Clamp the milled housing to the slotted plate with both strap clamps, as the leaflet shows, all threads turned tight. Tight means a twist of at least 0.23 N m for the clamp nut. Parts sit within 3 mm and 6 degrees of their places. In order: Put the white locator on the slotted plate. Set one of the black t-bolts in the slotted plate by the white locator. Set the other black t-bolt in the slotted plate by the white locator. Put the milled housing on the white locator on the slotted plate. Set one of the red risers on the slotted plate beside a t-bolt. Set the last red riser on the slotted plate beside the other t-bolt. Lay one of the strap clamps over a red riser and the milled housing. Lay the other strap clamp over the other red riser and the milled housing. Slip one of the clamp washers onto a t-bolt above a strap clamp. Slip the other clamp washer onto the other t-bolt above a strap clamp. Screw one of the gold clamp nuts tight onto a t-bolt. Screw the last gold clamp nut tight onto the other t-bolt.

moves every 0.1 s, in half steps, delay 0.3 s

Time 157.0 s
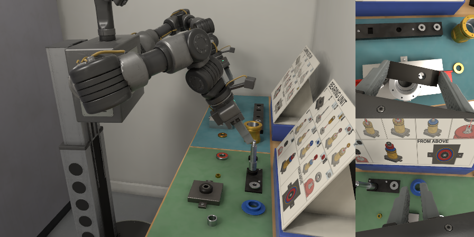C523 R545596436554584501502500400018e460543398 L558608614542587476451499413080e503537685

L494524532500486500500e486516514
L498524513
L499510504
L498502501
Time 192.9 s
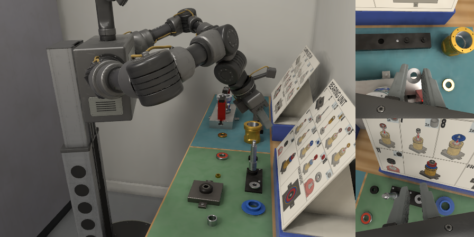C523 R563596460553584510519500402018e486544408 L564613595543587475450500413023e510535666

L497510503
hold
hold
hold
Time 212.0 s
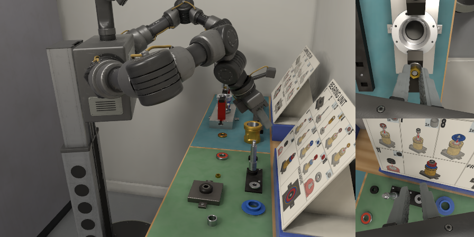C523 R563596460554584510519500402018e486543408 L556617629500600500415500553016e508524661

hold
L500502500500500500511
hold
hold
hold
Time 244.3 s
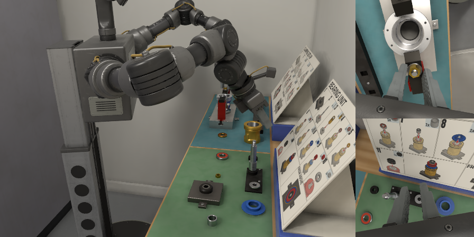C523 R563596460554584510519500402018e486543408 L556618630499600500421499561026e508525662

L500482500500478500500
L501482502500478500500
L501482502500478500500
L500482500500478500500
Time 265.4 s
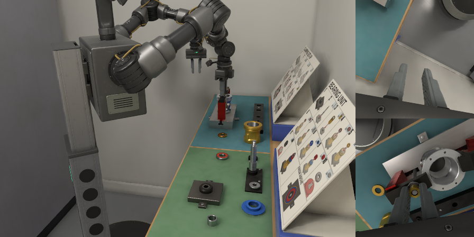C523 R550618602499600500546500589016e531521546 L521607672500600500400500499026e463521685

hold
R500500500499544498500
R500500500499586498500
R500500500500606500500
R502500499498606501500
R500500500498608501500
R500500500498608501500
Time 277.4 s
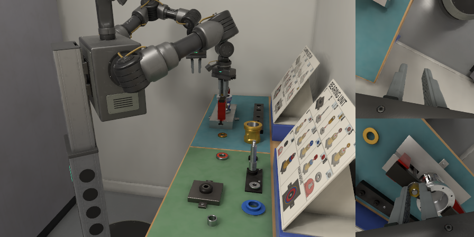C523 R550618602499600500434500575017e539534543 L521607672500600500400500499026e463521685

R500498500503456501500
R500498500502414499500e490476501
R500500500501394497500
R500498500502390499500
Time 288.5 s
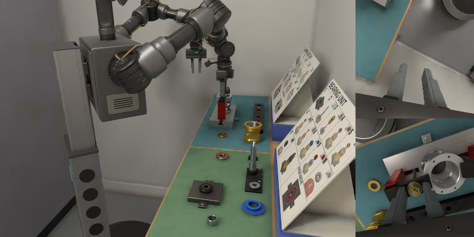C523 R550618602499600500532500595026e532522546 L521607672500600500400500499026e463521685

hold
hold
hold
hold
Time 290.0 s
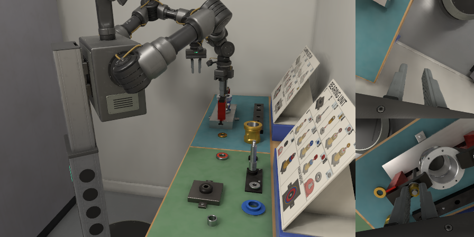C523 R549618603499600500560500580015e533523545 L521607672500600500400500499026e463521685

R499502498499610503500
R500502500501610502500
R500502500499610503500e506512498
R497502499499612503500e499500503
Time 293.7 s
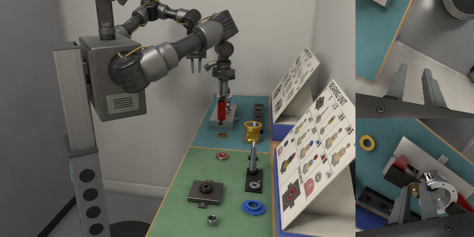C523 R549618602500600500445500584015e539534543 L521607672500600500400500499026e463521685

hold
R500496500
R499482498500498500500
R497468499500494500500
R498468501500488500500
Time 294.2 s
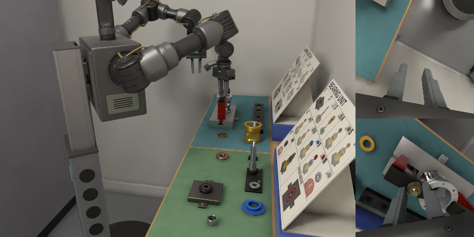C523 R550618602500600500447500585025e539534543 L521607672500600500400500499026e463521685

R500476500500482500500e487470500
R500480500500476500500e483464500
R500480500500474500503e485468499
R499480498502476499500
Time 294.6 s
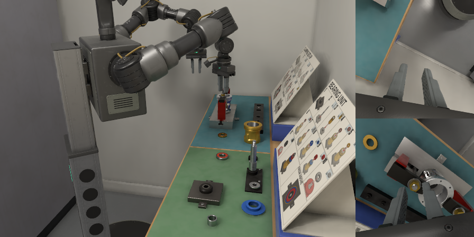C523 R549613603500600500443500582025e538530543 L521607672500600500400500499026e463521685

R498478494503478497512
R490474484506478492500
R481470477510478488520
R471464468517480481500
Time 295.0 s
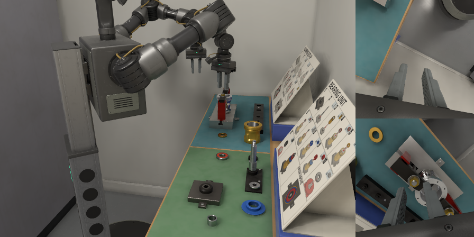C523 R549609603500600501429499571028e535524543 L521607672500600500400500499026e463521685

R467462461520484478526
R464460458521484475500
R462460458521484475525e496460423
R462460460519484476500e490460429
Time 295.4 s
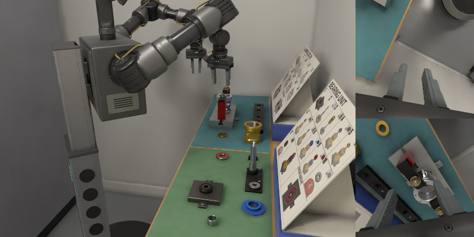C523 R546603598508599508419502559060e537518532 L521607672500600500400500499026e463521685

R464464464518484479515e489468440
R472470470515486484500e493476450
R479478478510490488500
R489490487
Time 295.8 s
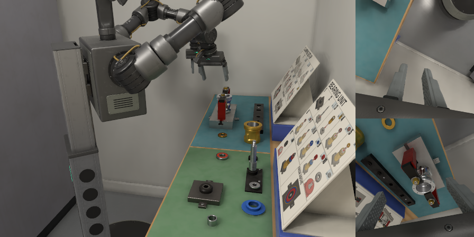C523 R538594589524594525414509550100e537510516 L521607672500600500400500499026e463521685

R497498497502498499500
hold
R501500502500500500500
hold
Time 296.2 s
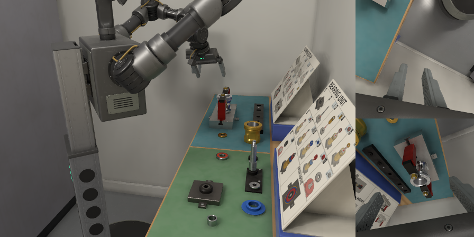C523 R534590584531588535411513544110e535506508 L521607672500600500400500499026e463521685

hold
hold
hold
hold
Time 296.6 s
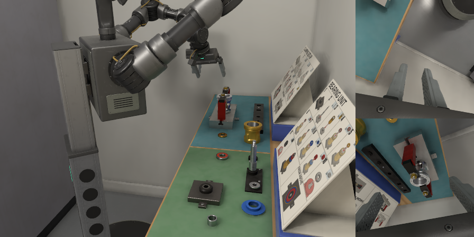C523 R534590585531588536411513544110e535506508 L521607672500600500400500499026e463521685

hold
hold
hold
hold
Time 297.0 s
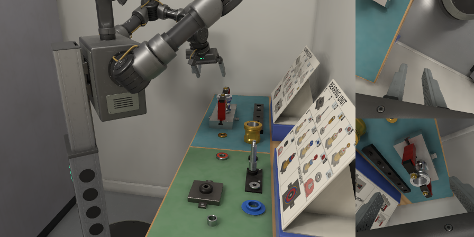C523 R534590585531588535411513544110e535506508 L521607672500600500400500499026e463521685

hold
hold
hold
hold
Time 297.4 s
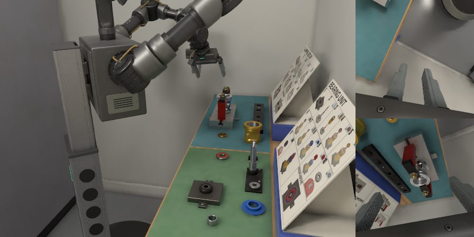C523 R534590585531588535411513544110e535506508 L521607672500600500400500499026e463521685

done
